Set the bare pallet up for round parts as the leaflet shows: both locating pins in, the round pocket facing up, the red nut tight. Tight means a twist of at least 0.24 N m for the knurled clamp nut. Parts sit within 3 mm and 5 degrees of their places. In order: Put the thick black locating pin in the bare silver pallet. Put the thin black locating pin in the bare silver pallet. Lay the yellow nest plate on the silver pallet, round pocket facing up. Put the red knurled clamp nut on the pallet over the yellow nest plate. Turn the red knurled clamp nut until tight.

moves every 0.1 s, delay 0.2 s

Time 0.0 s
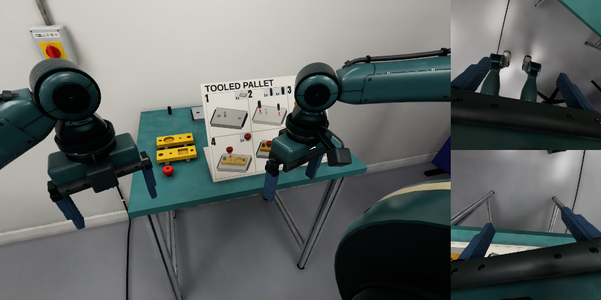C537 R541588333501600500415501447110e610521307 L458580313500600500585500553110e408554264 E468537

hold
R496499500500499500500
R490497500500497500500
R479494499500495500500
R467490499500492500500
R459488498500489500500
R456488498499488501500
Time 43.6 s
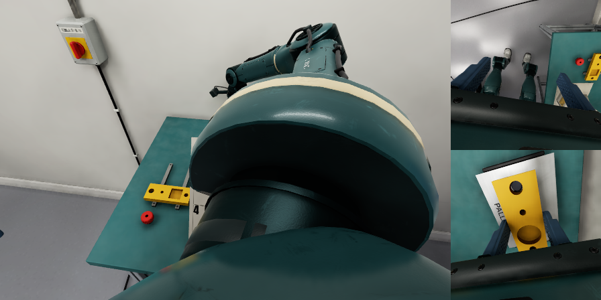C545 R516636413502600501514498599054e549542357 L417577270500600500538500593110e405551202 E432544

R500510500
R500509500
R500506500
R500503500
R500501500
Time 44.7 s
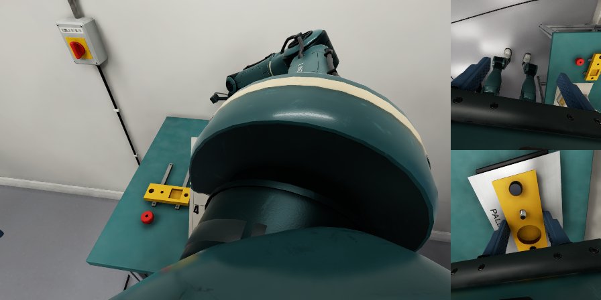C545 R516642413502600501514499599059e546545357 L417577270500600500538500593110e405551202 E432544

R500497500
R500492500
R499483498500499500500
R496474495500498501500
R489475486500494504492
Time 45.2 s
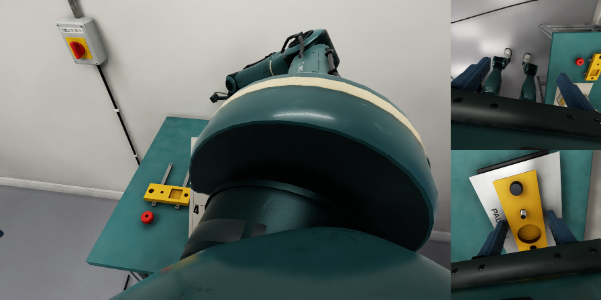C545 R515640413502600501514499599066e547544357 L417577270500600500538500593110e405551202 E432544

R481482475500489507500
R472491465499485509500
R467496458499482511500
R464500455498480512500
R465501454497480512500
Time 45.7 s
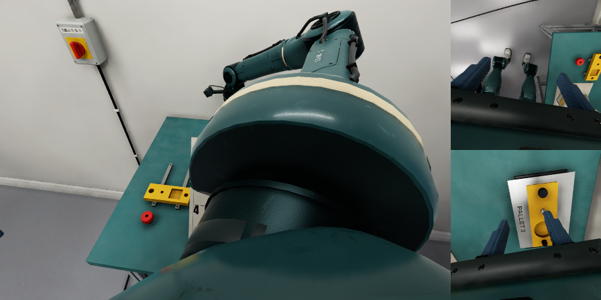C545 R508630403493600501500499600058e554536354 L417577270500600500538500593110e405551202 E432544

R464501453496480511500
R465500453496480511500
R464500452495480511500
R466500452494480511500
R466499452493479510500
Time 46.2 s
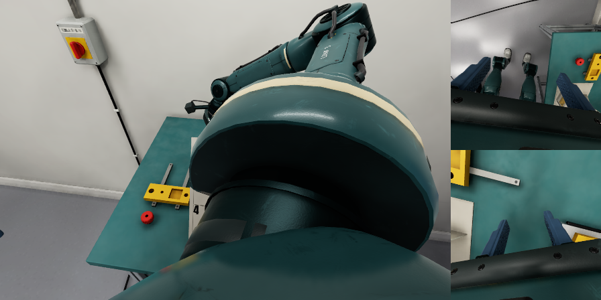C545 R489630380474596490464500593058e557533353 L417577270500600500538500593110e405551202 E432544

R466499453493479510500
R466499453492480509500
R467500452491480508500
R468500452491480508500
R468499452491480507500
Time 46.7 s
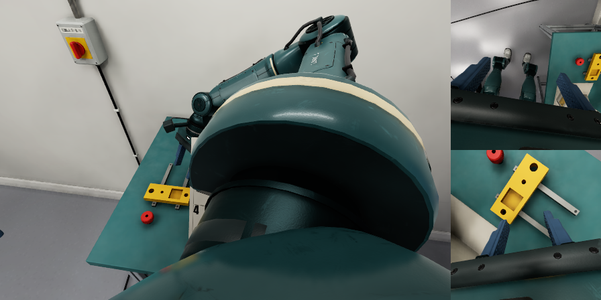C545 R472630355465588467432501574058e551539356 L417577270500600500538500593110e405551202 E432544

R469499453490480506500
R471499456490481505500e467524505
R476499463491484504500e470519503
R483499474494489503500e476511502
R491500486497494502500e488508500
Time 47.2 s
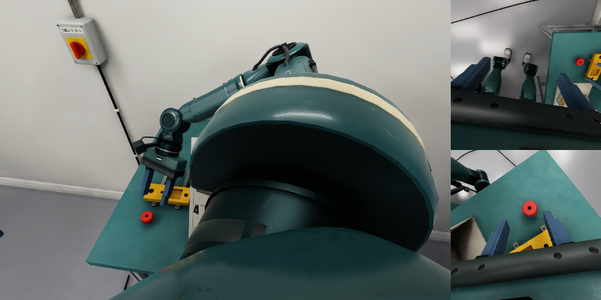C545 R455630330472576441411502545058e537552359 L417577270500600500538500593110e405551202 E432544

R496499494e495504500
R500500499
R500500500500500500500
hold
R500503501
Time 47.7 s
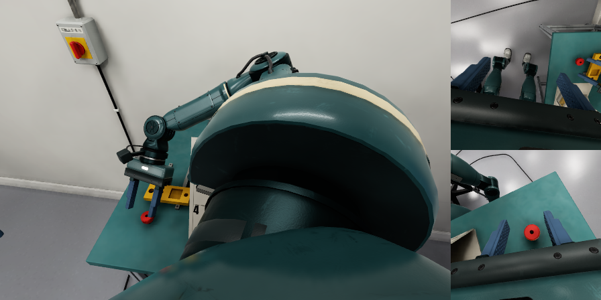C545 R450629322477572434406501534058e530555360 L417577270500600500538500593110e405551202 E432544

R500509503
R500516505
R500523505
R499525505
R500523503
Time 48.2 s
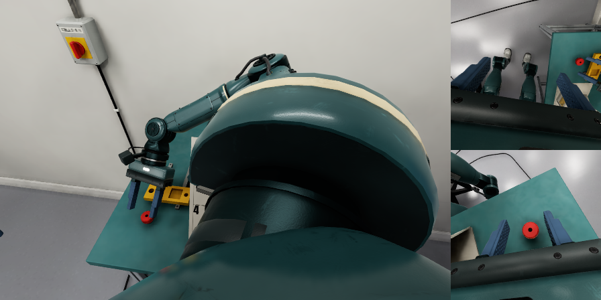C545 R450633323477572434406502534058e529557359 L417577270500600500538500593110e405551202 E432544

R500517501
R500512500
R500506500
hold
hold
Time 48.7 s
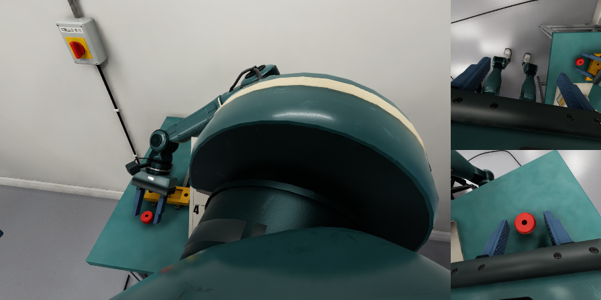C545 R450643324477571434406502534058e526562358 L417577270500600500538500593110e405551202 E432544

R500500500
hold
hold
hold
R500501500
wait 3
R500500500500500500460
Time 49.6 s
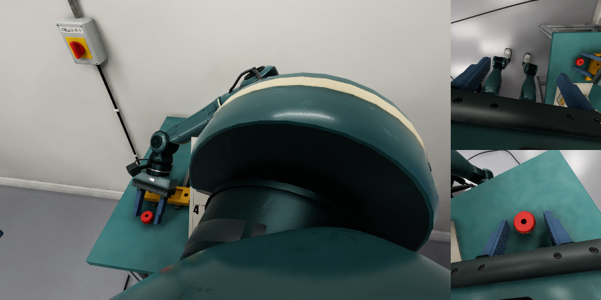C545 R450644324477572434406502534058e526562358 L417577270500600500538500593110e405551202 E432544

R500500500500500500460
R500500500500500500460
R500500500500500500460
R500500500500500500463
hold
R500494500
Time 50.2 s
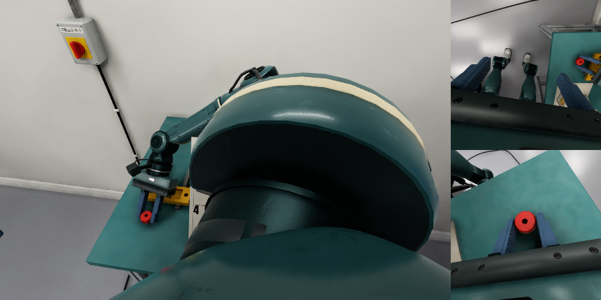C545 R450644324477572434406502534034e526562358 L417577270500600500538500593110e405551202 E432544

R500484499
R500475499
R500472500
R500478500
hold
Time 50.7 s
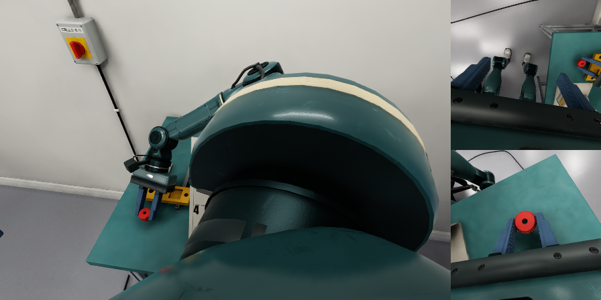C545 R450638324477572434406502535033e528559359 L417577270500600500538500593110e405551202 E432544

hold
hold
R501500500
R501499500500499500500
R502495501500495500500
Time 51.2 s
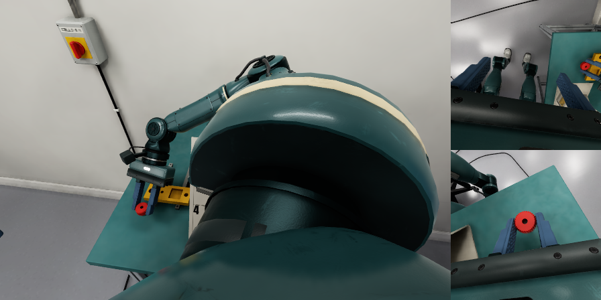C545 R450633324477572434406502534033e530557359 L417577270500600500538500593110e405551202 E432544

R506490502500489500500
R517488508500479501500
R530489515500470501500
R542493523500464500500e494496501
R550498529500462500500e495496501
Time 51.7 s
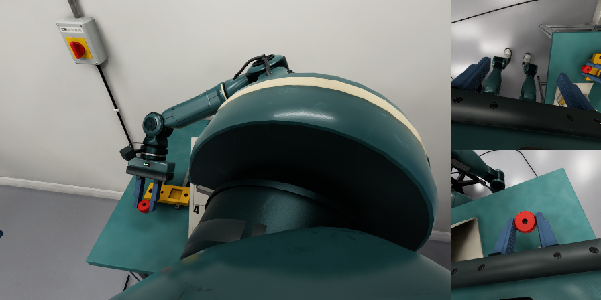C545 R454629326488572431402501519033e529556360 L417577270500600500538500593110e405551202 E432544

R554501533500461500500e497496501
R556502534500461500500
R555502535500461499500
R554502536500461499500
R550502540500461499500
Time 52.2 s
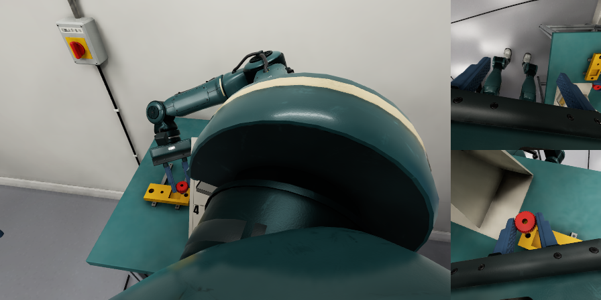C545 R479628341532571438411500455033e528555360 L417577270500600500538500593110e405551202 E432544

R544501545500460500500
R533501552500460500500
R524501558500460500500
R517502561501461499500
R514502563501461499500
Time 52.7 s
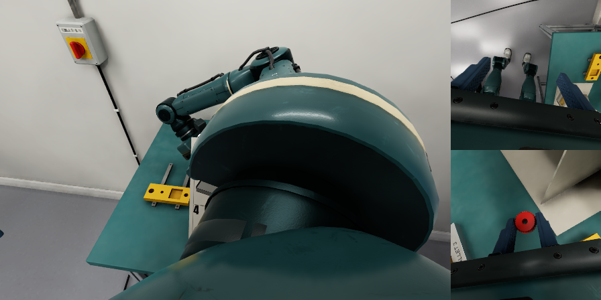C545 R502628363565571472460500408033e531553360 L417577270500600500538500593110e405551202 E432544

R512501564501460500500
R512501564501460500500
R510501561501462500500
R508501556501465500500
R505500543501473500500
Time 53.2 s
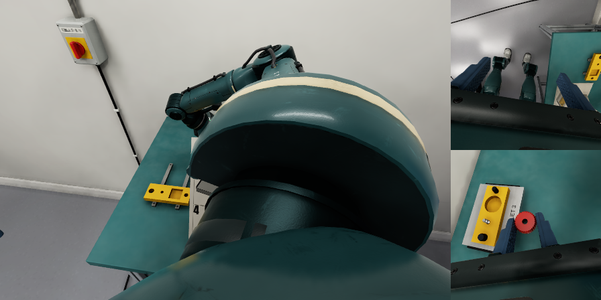C545 R509628395569570519527499404033e533552360 L417577270500600500538500593110e405551202 E432544

R504500529501481500500
R502500514500490500500
hold
hold
R500500501
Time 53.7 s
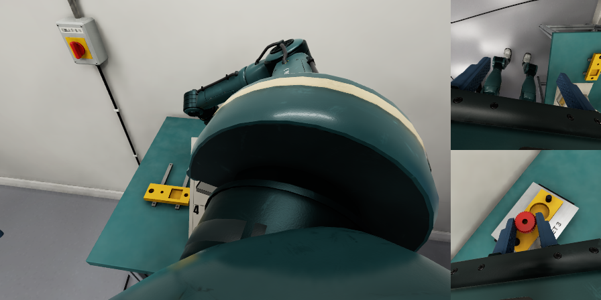C545 R512629414556570545564499423033e538549359 L417577270500600500538500593110e405551202 E432544

hold
hold
R499501501501500500500
R498503502
R498504502
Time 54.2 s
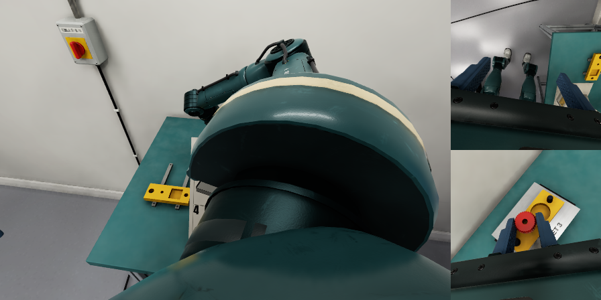C545 R512629414556570545564499423033e538549359 L417577270500600500538500593110e405551202 E432544

R498505502
R499506501e495500501
R500507501
R500506501
R500508500
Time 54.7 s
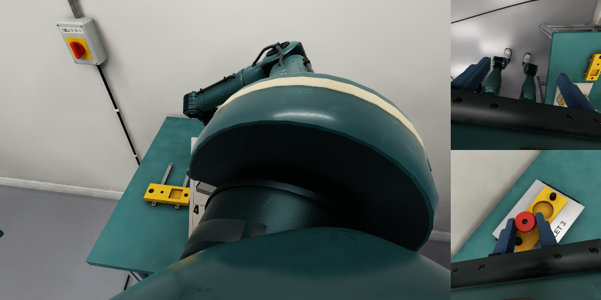C545 R512631415556569546564499423033e536550360 L417577270500600500538500593110e405551202 E432544

R500509501
R500505500
hold
hold
R500502501500500500515
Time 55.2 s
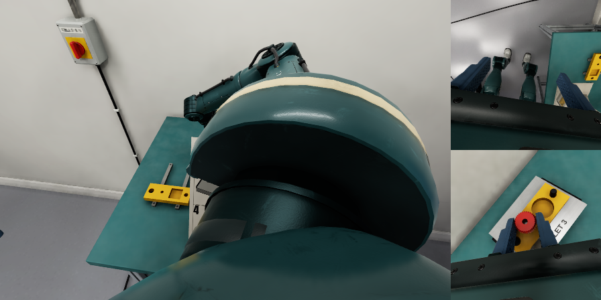C545 R511634415556569546564499423033e534551360 L417577270500600500538500593110e405551202 E432544

hold
hold
R500500499
R500500499499500501500
R500500499493500508500
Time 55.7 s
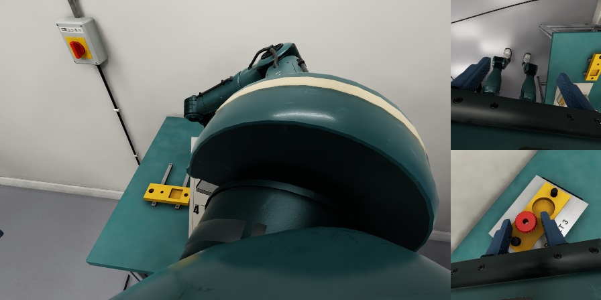C545 R512634415556569546564499423048e534551360 L417577270500600500538500593110e405551202 E432544

R499499499486498516500
R498497499482492520504
R497497499481486520500
R497498499480483519497
R498498499480482517500
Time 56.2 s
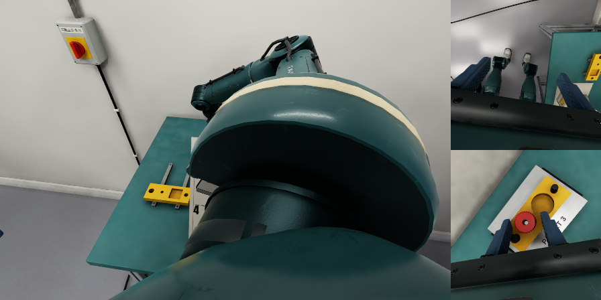C545 R511634415540585535568498426052e542546359 L417577270500600500538500593110e405551202 E432544

R498497499479481516500
R498497499479482514460
R499498499486489509460
R498500499494495503460
hold
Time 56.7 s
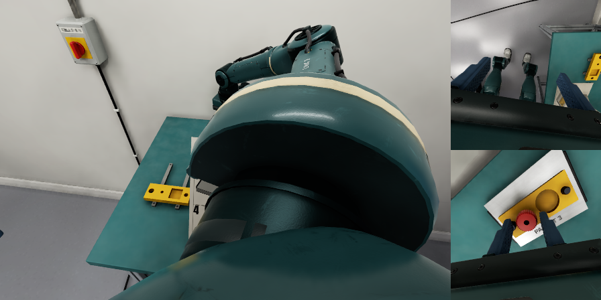C545 R510633414505600506588498452040e548543357 L417577270500600500538500593110e405551202 E432544

hold
hold
R499500499501523501500
R499500499501546501500
R499500499500557501500
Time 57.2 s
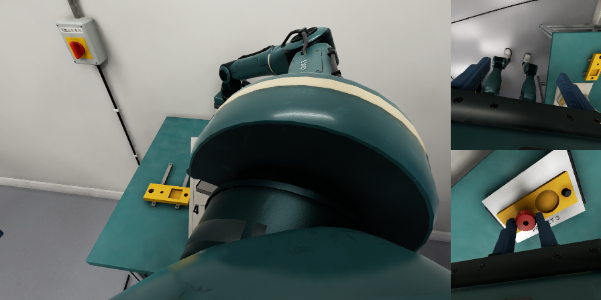C545 R511633414502600500588498453033e546543357 L417577270500600500538500593110e405551202 E432544

R499500499500558501500
R499500498501558501500
R499500498501558501500
R500500498501558501500
R500500498500558501500
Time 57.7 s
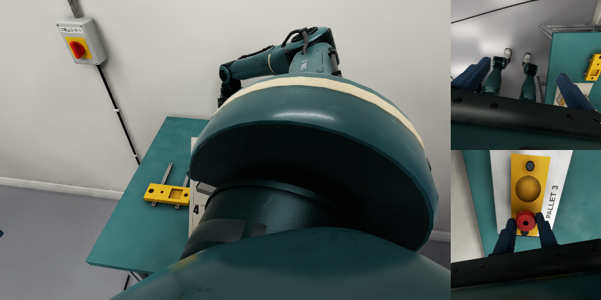C545 R510633413503600501507501400033e547543357 L417577270500600500538500593110e405551202 E432544

R500500498500557501500
R500500498500557501500
R500500498500558501500
R500500498500558501500
R499500497500557501500
